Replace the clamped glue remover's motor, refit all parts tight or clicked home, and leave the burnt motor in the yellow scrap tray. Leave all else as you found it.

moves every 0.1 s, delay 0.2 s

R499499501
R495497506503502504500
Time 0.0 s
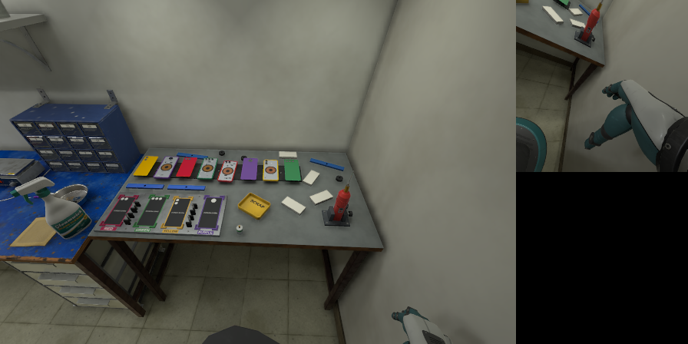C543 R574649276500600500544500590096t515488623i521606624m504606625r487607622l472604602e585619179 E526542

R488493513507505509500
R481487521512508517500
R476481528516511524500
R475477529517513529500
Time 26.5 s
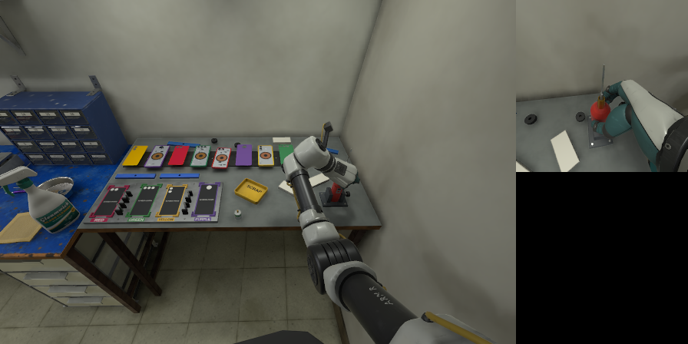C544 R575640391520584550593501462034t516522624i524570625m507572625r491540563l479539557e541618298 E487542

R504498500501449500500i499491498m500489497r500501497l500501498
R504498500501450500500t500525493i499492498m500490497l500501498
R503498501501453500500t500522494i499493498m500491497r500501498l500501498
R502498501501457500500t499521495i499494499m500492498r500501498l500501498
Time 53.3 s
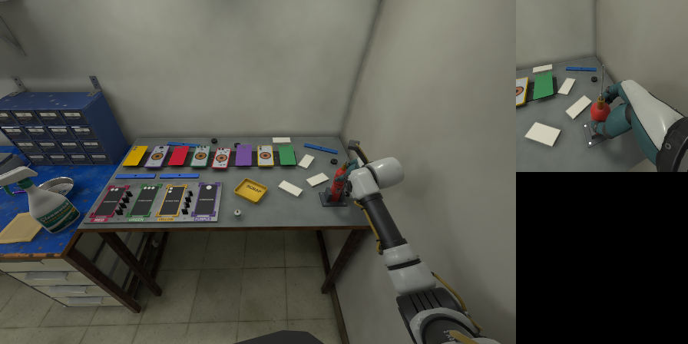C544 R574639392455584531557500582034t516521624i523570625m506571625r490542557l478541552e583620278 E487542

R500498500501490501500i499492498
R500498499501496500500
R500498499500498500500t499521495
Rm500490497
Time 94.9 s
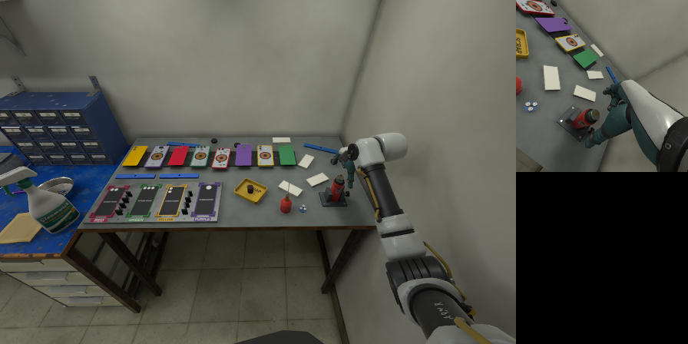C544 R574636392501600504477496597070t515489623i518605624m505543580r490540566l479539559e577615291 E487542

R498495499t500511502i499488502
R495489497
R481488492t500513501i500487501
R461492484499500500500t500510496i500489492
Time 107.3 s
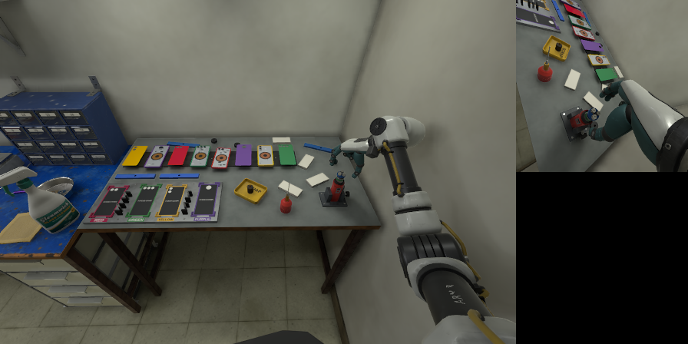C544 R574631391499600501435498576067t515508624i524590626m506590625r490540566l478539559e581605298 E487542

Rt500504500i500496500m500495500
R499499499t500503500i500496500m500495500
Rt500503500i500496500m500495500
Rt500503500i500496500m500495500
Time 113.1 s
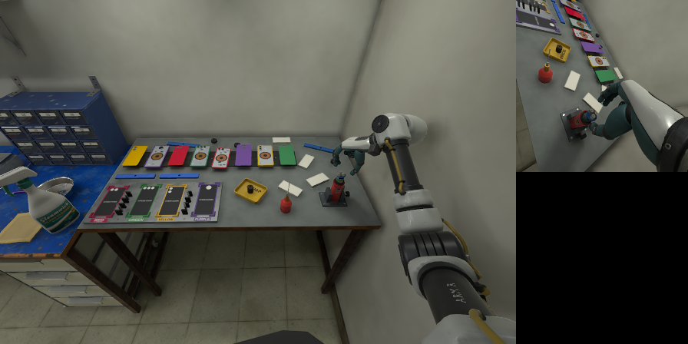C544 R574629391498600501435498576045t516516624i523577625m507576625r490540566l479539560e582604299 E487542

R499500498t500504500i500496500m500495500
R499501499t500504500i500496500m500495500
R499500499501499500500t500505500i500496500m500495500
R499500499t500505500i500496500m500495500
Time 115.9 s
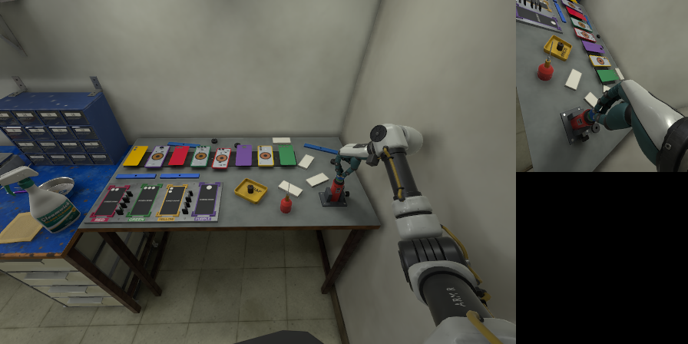C544 R575635393496600505434494574002t515538625i523555625m506555625r490540566l479539560e582606298 E487542

R499498499t500495499i501509501m500508501
R499491499t500481499i502521500m500522501
R499485499t500472500i501530499m500529500
R499480498t500479500i499519499m500521499
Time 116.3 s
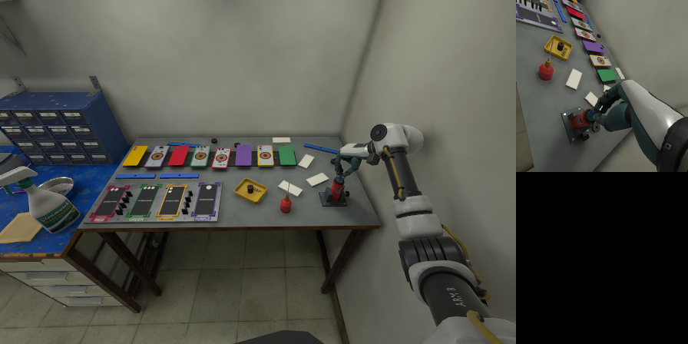C544 R574635392496600504434495574004t515537624i524557625m506557625r490540566l479539560e582606297 E487542

R498481498t500490500i499507500m500507499
R499486498m500499500
hold
hold
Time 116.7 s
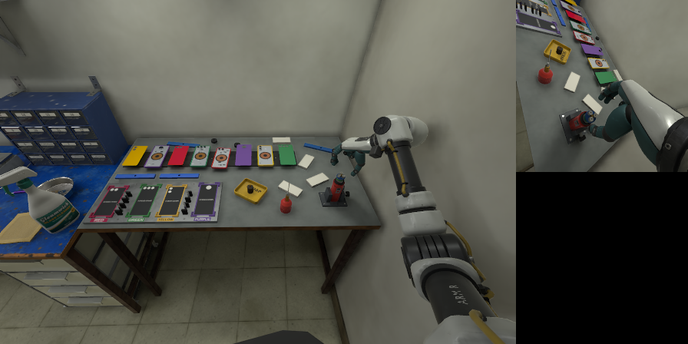C544 R574629391496600504434495575056t515512624i524583625m506584625r490540566l479539560e583604298 E487542

hold
R499498499
hold
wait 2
R491498497498503504500
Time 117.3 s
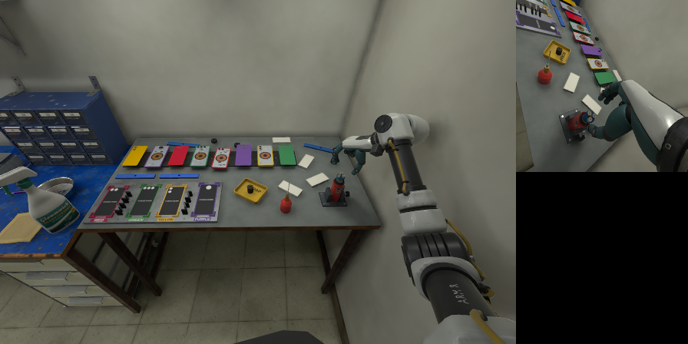C544 R574628392496600504434495575054t515512624i524581625m506582625r490540566l479539560e583604298 E487542

R481498494495507508500
R469498492492512512500
R461499490490515516500
R456500489489516518500
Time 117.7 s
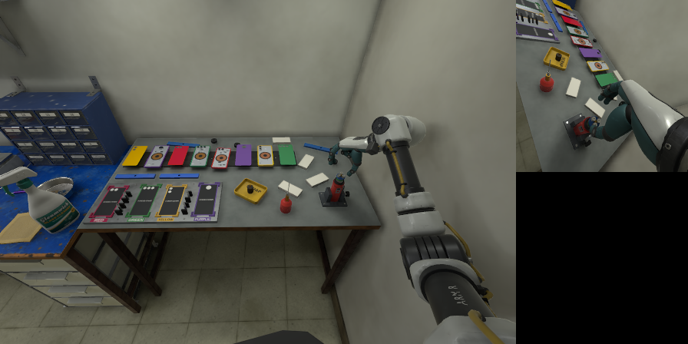C544 R569628390489599499439494579054t515512624i524581625m506582625r490540566l479539560e582605297 E487542

R457504489489516518500
R460516490490515517500
R465531490491514516500
R473543492493511512500
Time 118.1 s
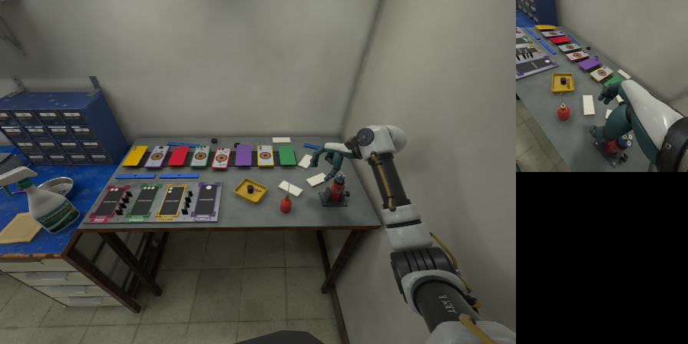C544 R551630386464593490461495592054t515512624i524581625m506582625r490540566l479539560e579611294 E487542

R481549494495507508500
R487545496496504505500
R491534497498503503500
R494519498499502502500
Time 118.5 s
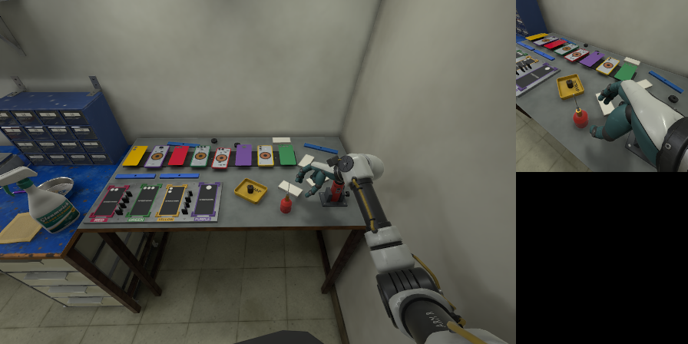C544 R541645383449585487474499596054t515512624i524581625m506582625r490540566l479539560e573620287 E487542

R497510497
R499502498
R499500499
hold
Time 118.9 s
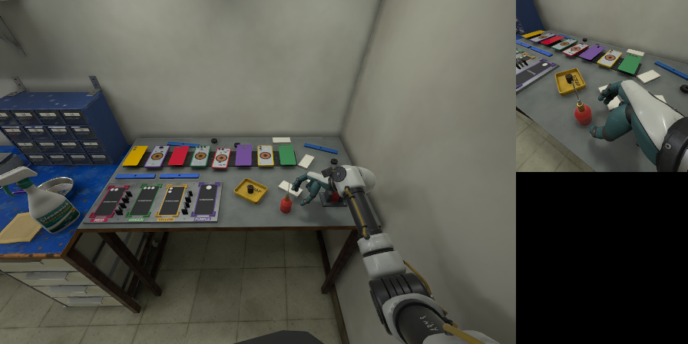C544 R538656382445582486476500597054t515512624i524581625m506582625r490540566l479539560e570623285 E487542

R499498499
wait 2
R495502498
R489506497
R484511496
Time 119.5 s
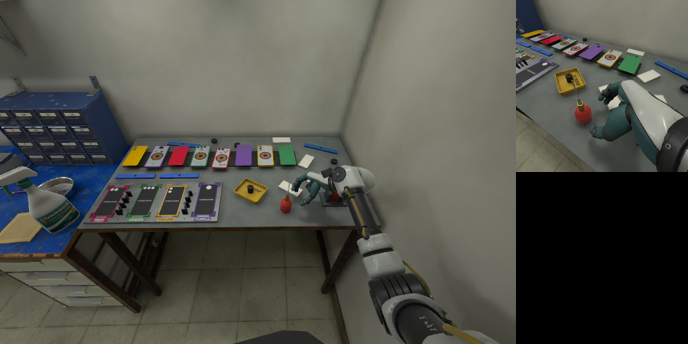C544 R538656383445583486476500597054t515512624i524581625m506582625r490540566l479539560e570623285 E487542

R481513495t500504500i500496500m500496500
R481513495t500505500i499498500m500498500
R485510496501501500500t500504500i500497500m500497500
R488507496t500504500i500498500m500498500
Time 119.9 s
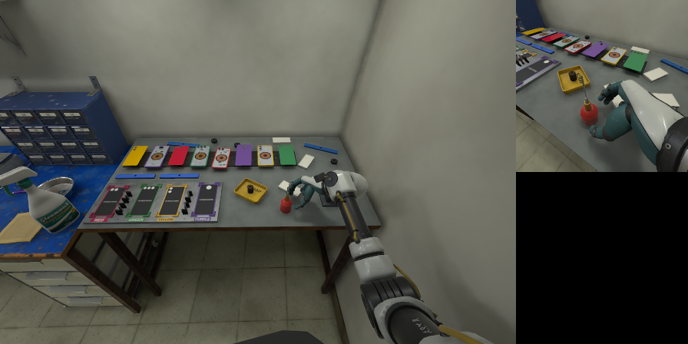C544 R532661381445582486476500597053t515513624i524581625m506581625r490540566l479539560e565625284 E487542

R491505497t500499500i500499500m500499500
Rt500499500i500499500m500499500
Rt500499500
hold
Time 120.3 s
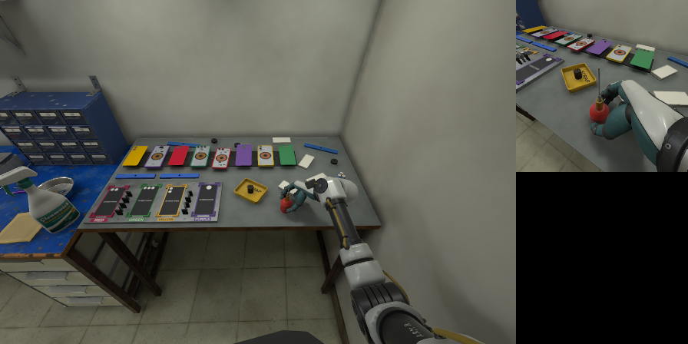C544 R527665380445583487477500597045t515517624i524578625m506578625r490540566l479539560e561628282 E487542

Rt500512500i500488500m500488500
hold
Rt500508500i500492500m500490500
Rt500504498i499501499m500500498
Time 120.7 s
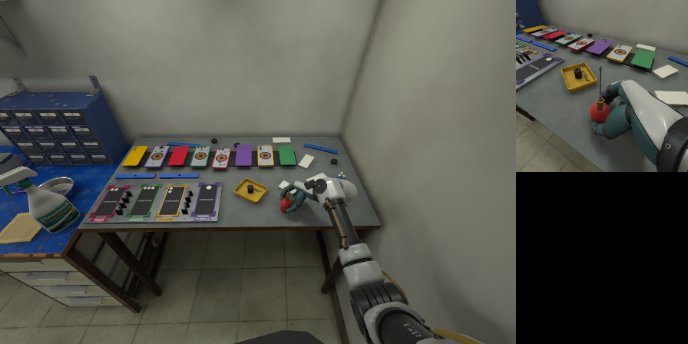C544 R527665380445583487477500597036t515520625i524571626m506572626r490540566l479539560e561628282 E487542

R499499499t501511497i499500498m500498497r500500497l500500497
Rt501515496i499497498m500496497l501500497
Rt501513498m500494498r500500497
Rt501513498i499493499m500492498r500500497l501501498
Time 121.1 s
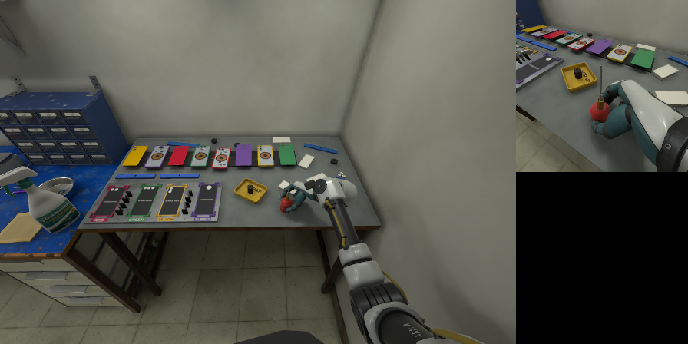C544 R527666380445583487477500597035t515522624i524571625m506573625r490540564l479539558e561628282 E487542

Rl500500498
Rr500500497l500500498
Rt500513497r500500497l500500498
R499494499
R500488499i500494499r500501498l500501498
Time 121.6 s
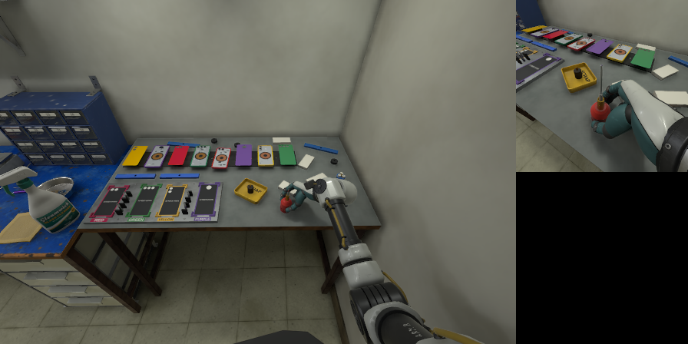C544 R527666380445583487477500597034t515522624i523571625m506572625r491540560l479540555e560628282 E487542

R501477499
R503464499500501500500
R508452500500503500500r499501499l500501499
R513445502500505500500
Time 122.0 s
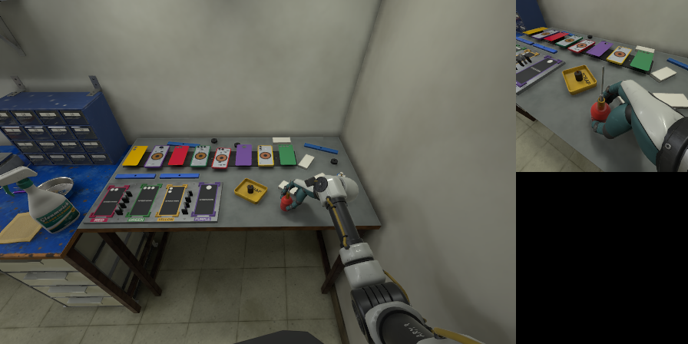C544 R527663380445583487477500597034t515522624i524570625m506572625r491540558l479540553e561627282 E487542

R519443503500508500500
R524444504500510500500t501513497r500501499l500501499
R533453506500513499500
R544465509499517499500
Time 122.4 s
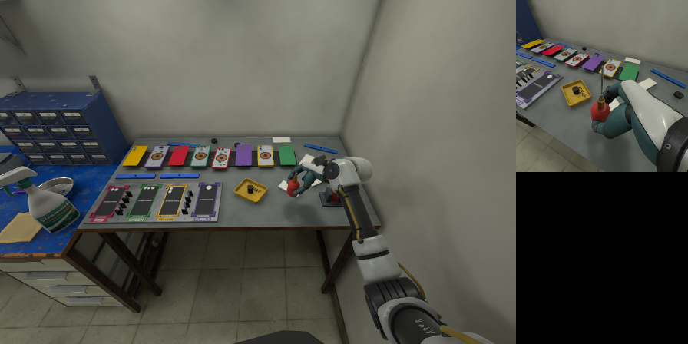C544 R533640381444583492485500599034t515522624i524570625m506572625r490541557l478541552e569624284 E487542

R553480510499521500500
R556491511500523500500
R557497511500524499500
R555500511500523498500
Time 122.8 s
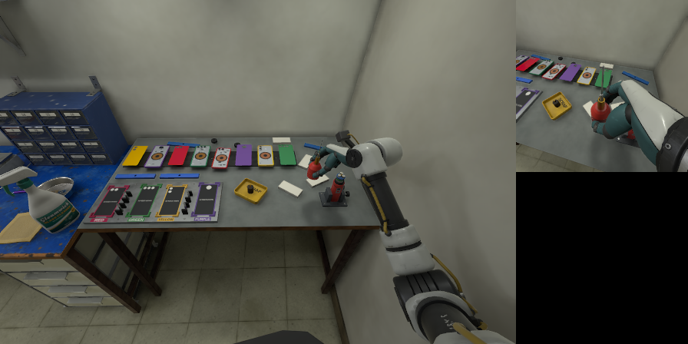C544 R550626386444583504509501600034t515522624i524570625m506572625r490542556l478542551e582617285 E487542

R544503508500518499500
R523508503500510499500
R505509500
R498505499
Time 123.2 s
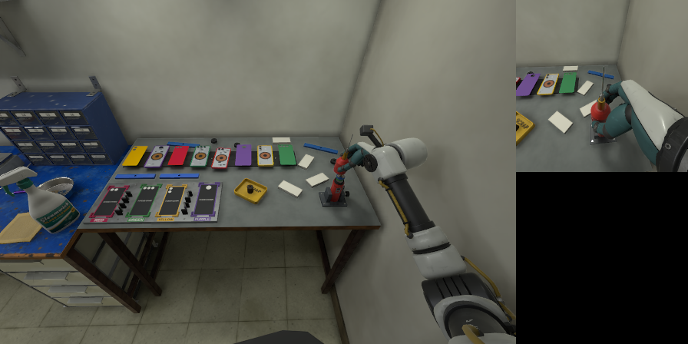C544 R573626392449584521539501592034t515522624i524570625m506572625r490542556l478542551e591612281 E487542

R498501499
R499499499
hold
hold
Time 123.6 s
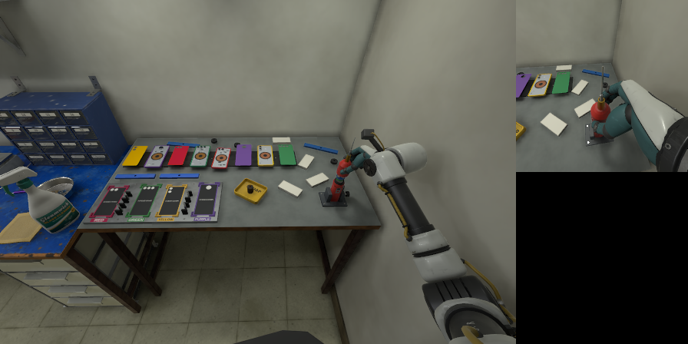C544 R574629392451584522542500591034t515522624i524570625m506572625r490542556l478542551e591613280 E487542

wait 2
R498503499
R498508498501500500500
R498512498
R499512499t502513497r500501500
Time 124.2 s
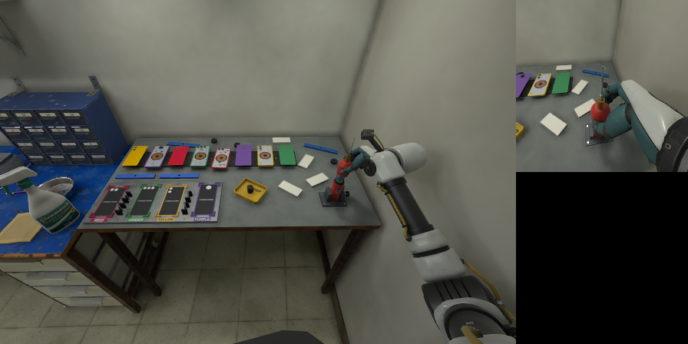C544 R574629392451584522542500591034t515522624i524570625m506572625r490542556l478542551e590614280 E487542

R499511499
R499510499
R499509499
R499506499
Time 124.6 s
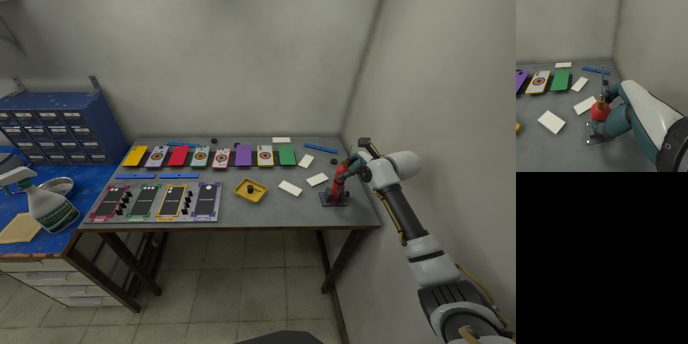C544 R574636392450584523542500591034t515522624i524570625m506572625r490543556l478542551e589616279 E487542

R500502499
hold
R499499499
R499499499
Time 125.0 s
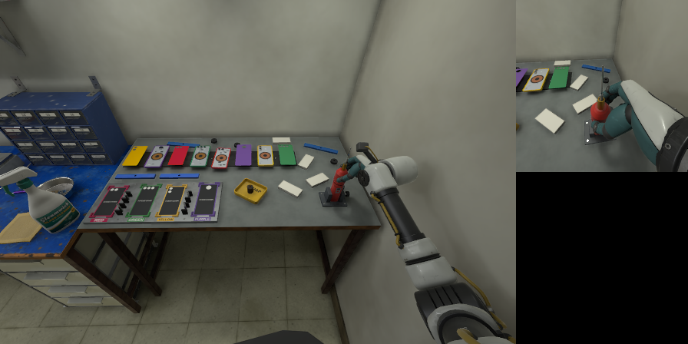C544 R574639392450584523542500591034t516521624i524570625m506572625r490543556l478542551e588617279 E487542

R499499499500501500500t501517497i499494499m499492498
R499499499500507500500t502524494i498490498m499488497
R499499498499515500500t502525493m499488496
R499499497499526500500t502526492i499488497m500487496
R498500497500535500500t502525493
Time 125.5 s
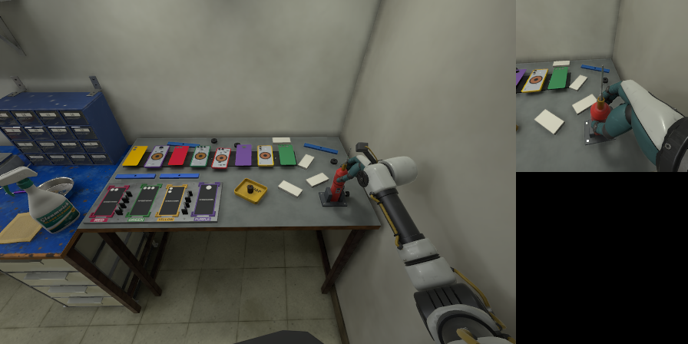C544 R574639392451584525545500589034t516522624i524570625m506571625r490543556l478542551e587618278 E487542

R498499497500541500500
R497499497500543500500t501524494i498490498
R497499498499544500500t500522494i498491498m499489497
R496499498499544500500t500519496i499493499m499491498
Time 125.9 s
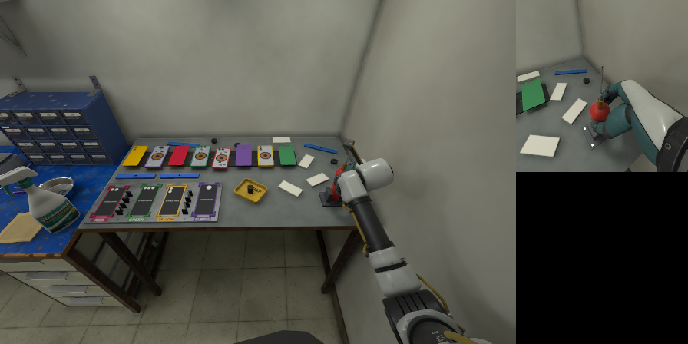C544 R574639392467584544580500560033t516522624i525569625m507571625r490543556l478542551e572626279 E487542

R496500498499544500500t500517496i499495499m499493498
R496500499500544499500t500515497m500493498
R496500499499542500500t500513497i499496499m500494498
R496500500499540500500
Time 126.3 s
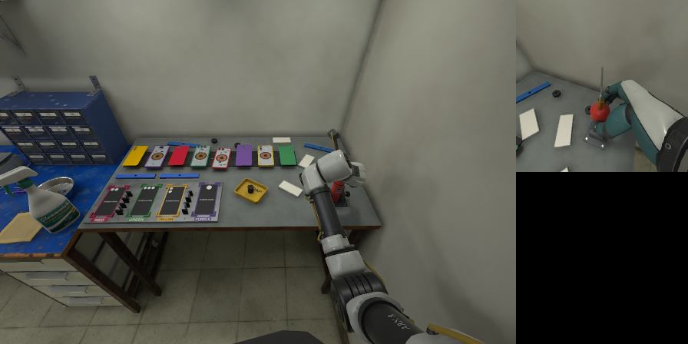C544 R575639392499584555600501500034t515521624i524569625m506571625r490543556l478542551e550625289 E487542

R497499500499535500500t500515497i499495499m500493498
R497499499500527500500t501520495i499493498m500491497
R498499499500518500500t500510498i500496499m500495498
R499499499500509500500t500499500i500499500m500499500
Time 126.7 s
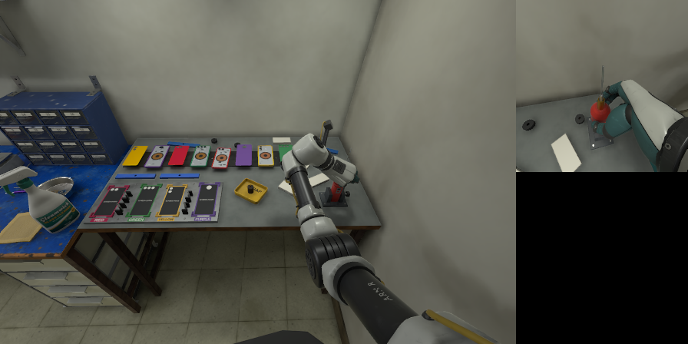C544 R575639392529584546584500446034t515521624i524570625m506572625r490543556l478542551e538612304 E487542

R499499498500500501500t500497500i500502500m500502500
R500498498500490501500t500496500i500504500m500504500
R501498498500480500500
R502498498500471500500
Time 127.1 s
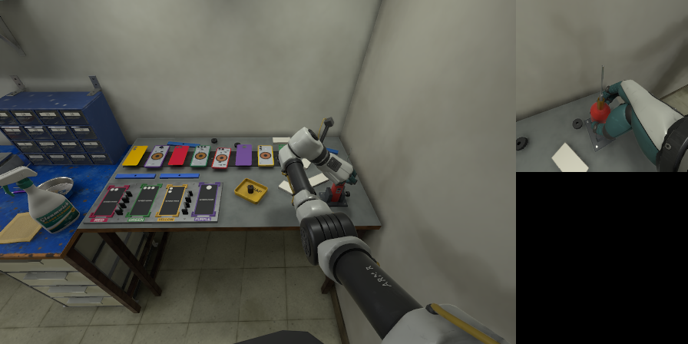C544 R575639391536584541575500434037t515519624i524571625m507573625r490543556l478542551e536606309 E487542

R503498498500465500500t500500501i500502500r500500503l500500502
R504498498501460500500t500501500i499502500r500499504l501498505
R503497499501458500500t500501500r500496505l501497506
R503497499501456499500r500498505l500499503
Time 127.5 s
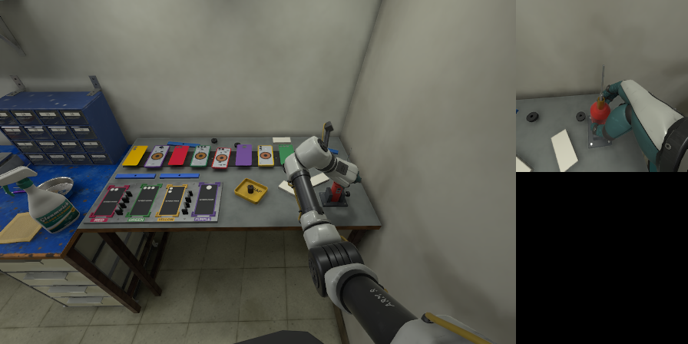C544 R575639391518584551594500467043t515517624i524574625m507576625r490543557l478542551e542619297 E487542

R503497500501457499500r500499505l500500502
R502498500500456500500l500500502
R502497501500457500500l501499502
R502497501501458500500
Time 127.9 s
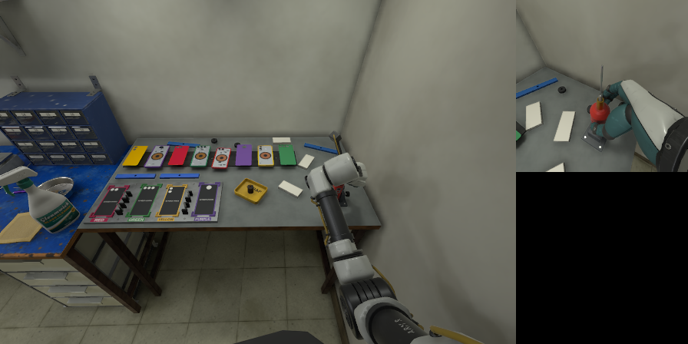C544 R575639392485584552596500528043t515517624i523576625m507576625r490540563l478540557e558628283 E487542

R502498501501460501500t500505500i500496500m500496500r500500501l500499502
R501497501500468501500m500495500
R501497501500476500500t500505500i500496500l500500501
R500497501500486500500i500499500m500499500
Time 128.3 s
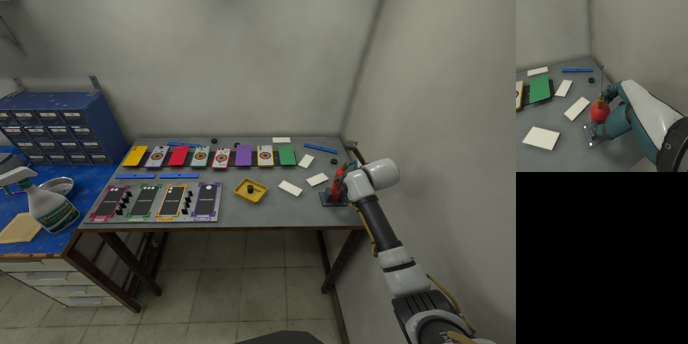C544 R574639392458584534562500578041t515518624i523575625m507575625r490540565l479539559e581622277 E487542

R500498500500494500500t501513497i500495499m499495498r500500498l501501498
R500498499500504500500t502523494i499491498m499491497r500500497l501500497
R500498498500514500500t502525492i499489497m500489496l501500497
R499498498500525500500t502526492i499488497m500487496r500500497l500500497
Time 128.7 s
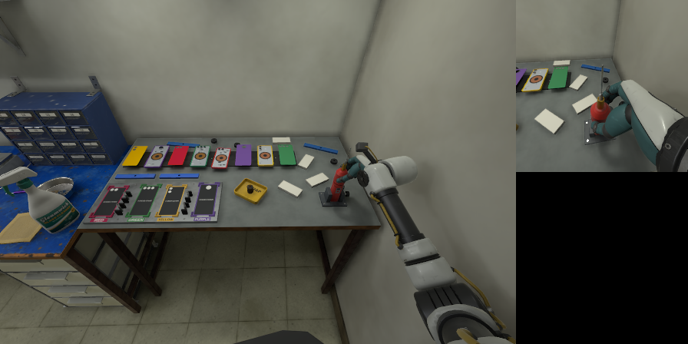C544 R574639392451584523542500591036t515521625i524572625m506573625r490540566l479539559e587617278 E487542

R499498497500534500500t501523494i499490498m500488497r500500497
R498498497500541500500t501520495i499492498m500490497r500500497l500500498
R497498497500543500500t501521494i498491498r500500497l501501498
R497498497499544500500t501519496i499493499m499492498l501501498
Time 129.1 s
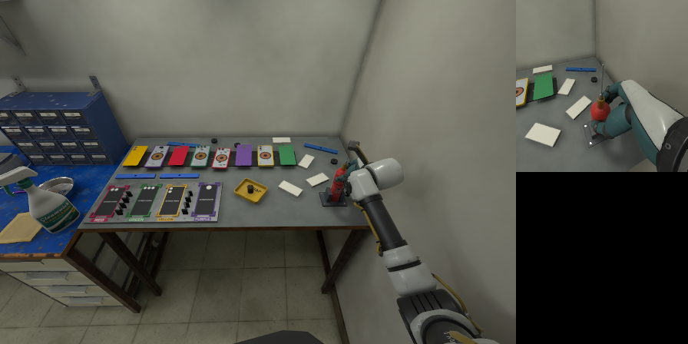C544 R574639392458584535564500577033t515522624i524570625m506572625r490540562l479539556e579623278 E487542

R497498498499544500500r500501497l500501498
R497498498500545499500t501517496i499494499l500500498
R496498498500544499500m500493498l500501498
R496498499500541500500t501516497i499495499r499501499
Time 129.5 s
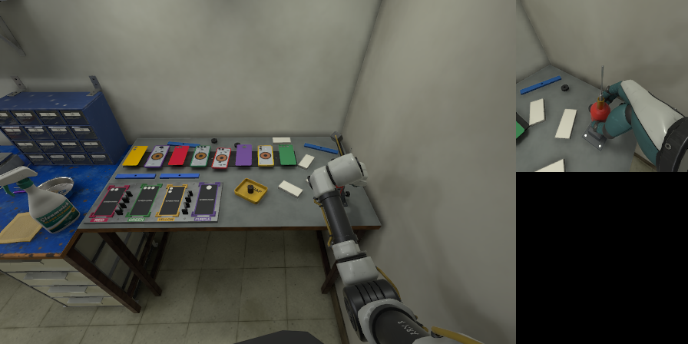C544 R575639392485584552597501526034t515522624i524570625m506572625r491540559l479540553e555627285 E487542

R497498499500540500500l500501499
R497498499500536500500r499501499
R497498499500527500500t502516497r500501499
R498498499500518500500t501509498i499497499m500496499
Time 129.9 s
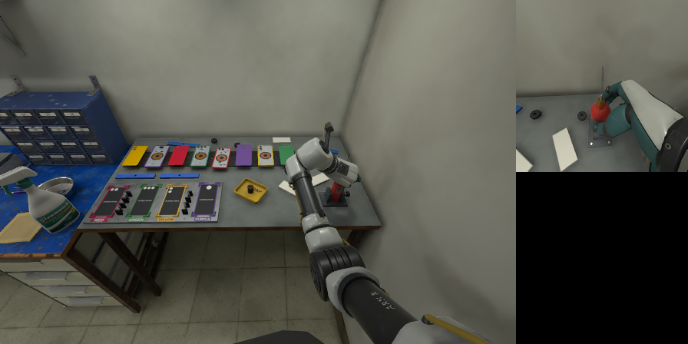C544 R575639391523584550591501458034t515521624i524570625m506572625r490541557l479542551e540616300 E487542

R499498498500510500500t500501500i500499500m500499500r500500501
R500498498500501500500t500498500i500502500m500502500r500499501
R500498498500491500500t500496500i500504500m500504500
R501499498500481500500
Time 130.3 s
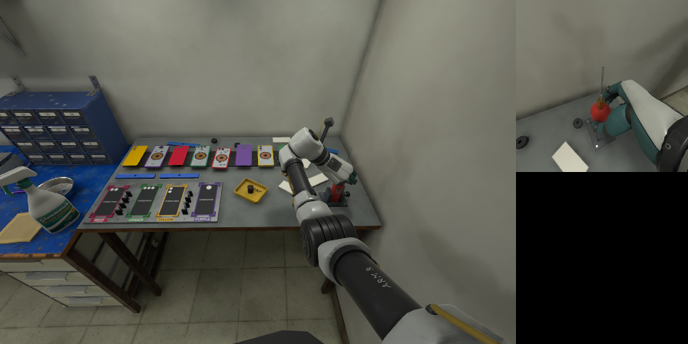C544 R574639391536584541575500434035t515521624i524571625m506572625r490542556l478542551e536605309 E487542

R502499498500472500500m500502500
R503498498500466500500i500501500r500500502l500499501
R503498498500461500500i500501500r500499504l501498505
R503498498500457500500t500501500l500499504
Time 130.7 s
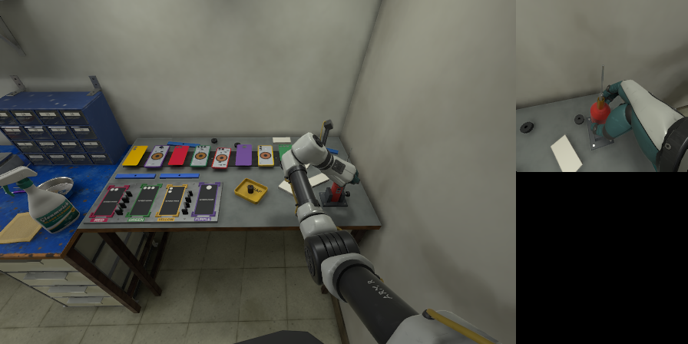C544 R575639391525584548588500453043t515517624i524575625m506576625r490541557l478542551e539615302 E487542

R503498499501456500500r500499506l500499503
R503498500501456500500l500500502
R502497500501456500500r500501503
R502497501501457500500r500500502l500500502
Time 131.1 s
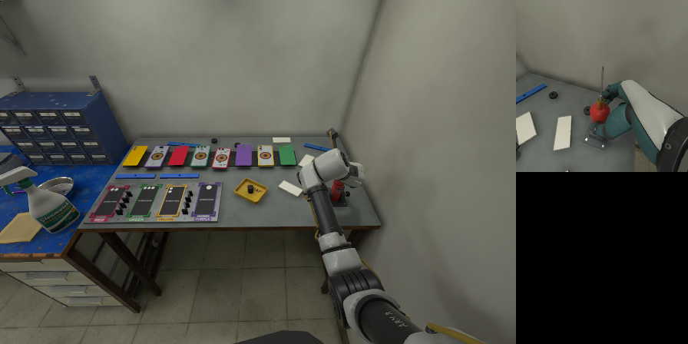C544 R575639392498584554600501503043t515517624i524575625m506576625r490540561l478540555e553627287 E487542

R502498501500458500500r500500501
R502498501500459500500t500504500i500497500m500496500r500500501l501499503
R501497501501466500500t500505500i500495500m500495500
R501497501500476501500t500505500m500495500
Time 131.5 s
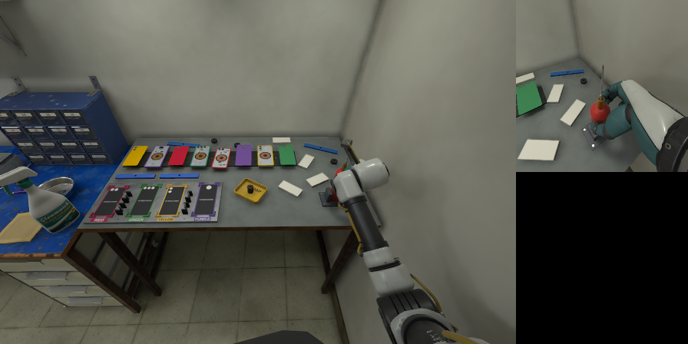C544 R574640392463584540574500567043t515518624i524576625m506576625r490540565l478540557e575625278 E487542

R501498501500485501500t500504499i500499500m500499499
R500498501500493500500t501514497i499496499m500494498r500500498l500501498
Rt502524494i499491498m500490497r500500497l500500497
Rt502526493i499490498m500489497
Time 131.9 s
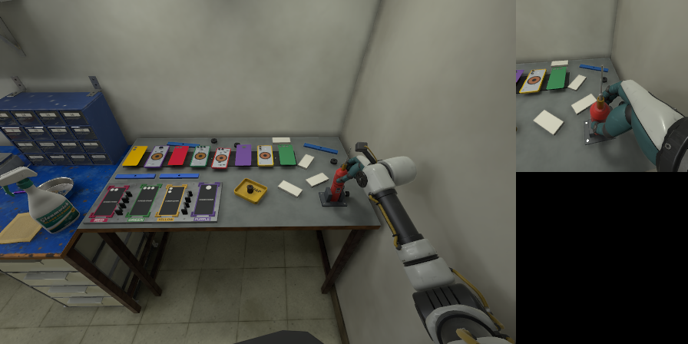C544 R574639392451584524543500590037t515520625i524572625m506572625r490540566l479539560e587617278 E487542

Rt502526492i499489497m500488496r500500497l501500497
Rt502526492m500487496r500500497
Rl501501498
R500498499500506500500r500500497l500500498
R499498498500513500500
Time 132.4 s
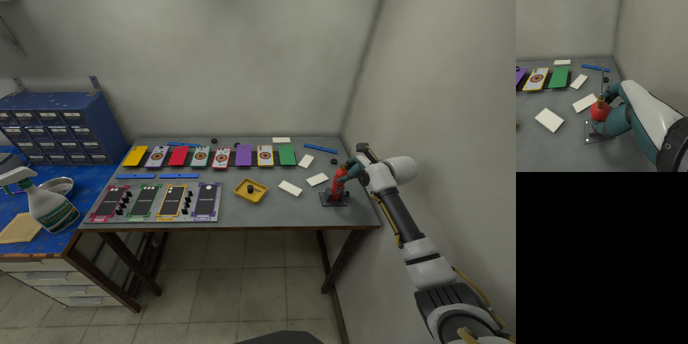C544 R574639392450584523542500591033t515522624i524570625m506572625r490540562l479539555e588617279 E487542

R498498498500524500500t501525493i499491498m499489497r500501497l500500498
R498498497500534500500t501524494l500501498
R497498497500540500500t502523494m500490497
R497498497500543500500t502522494i498492498r499501499l500501499
